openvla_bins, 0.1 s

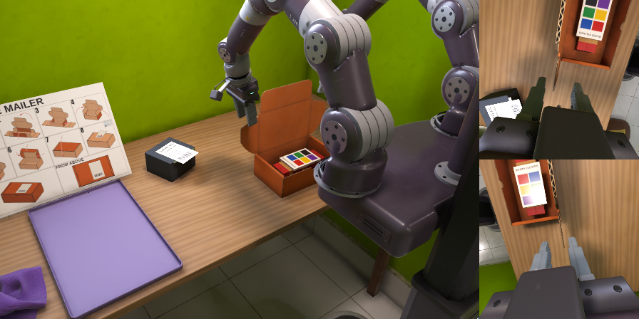R 282 -222 1337, -23 88 41, -57 -47 68, 30. L 22 -124 1191, 17 70 69, 55 51 -66, 42. Base. Camera 790, 2 -83 -56

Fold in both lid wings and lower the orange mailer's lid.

124 128 128 128 128 128 82 123 128 128 128 128 128 107 126 124 128
